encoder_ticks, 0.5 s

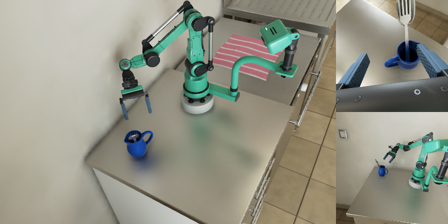R joints 40 -1 122 48 88 92, 297 -73 1079, 51 55 -66, 73 -68 0, 76. Camera 856 490 1885, -55 -42 -72, -52 85 -10
2499,2042,3437,2597,3044,3096,76

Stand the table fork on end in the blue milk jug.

2512,1963,3415,2598,3054,3087,76
